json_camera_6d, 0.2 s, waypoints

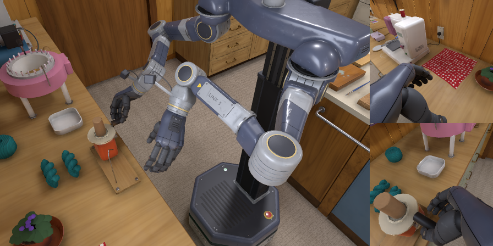R -258 -20 1128, -26 96 11, -74 -27 62, 34, tips 15 22 125, 21 70 125, 4 70 125, -12 70 122, -28 72 109. L -97 83 802, -52 62 59, -6 -72 70, 80, tips 15 1 124, 21 -94 126, 4 -94 126, -13 -95 122, -27 -92 108. Camera 925, 0 -70 -71
{"right": {"position": [-0.258, -0.020, 1.128], "rotation": [-0.626, -0.083, -0.775, -0.735, -0.267, 0.623], "gripper": 0.034, "thumb": [0.015, 0.022, 0.125], "index": [0.021, 0.070, 0.125], "middle": [0.004, 0.070, 0.125], "ring": [-0.012, 0.070, 0.122], "little": [-0.028, 0.072, 0.109]}, "left": {"position": [-0.097, 0.083, 0.802], "rotation": [-0.852, -0.328, -0.408, -0.058, -0.716, 0.696], "gripper": 0.080, "thumb": [0.015, 0.001, 0.124], "index": [0.021, -0.094, 0.126], "middle": [0.004, -0.094, 0.126], "ring": [-0.013, -0.095, 0.122], "little": [-0.027, -0.092, 0.108]}}

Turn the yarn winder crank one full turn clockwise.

{"right": {"position": [-0.271, -0.027, 1.150], "rotation": [-0.627, -0.082, -0.775, -0.735, -0.268, 0.623], "gripper": 0.014, "thumb": [0.016, 0.040, 0.120], "index": [0.021, 0.063, 0.124], "middle": [0.004, 0.067, 0.124], "ring": [-0.012, 0.066, 0.122], "little": [-0.028, 0.069, 0.109]}, "left": {"position": [-0.097, 0.083, 0.802], "rotation": [-0.852, -0.328, -0.408, -0.058, -0.716, 0.696], "gripper": 0.080, "thumb": [0.015, 0.000, 0.125], "index": [0.021, -0.094, 0.126], "middle": [0.004, -0.094, 0.126], "ring": [-0.012, -0.094, 0.122], "little": [-0.028, -0.096, 0.106]}}
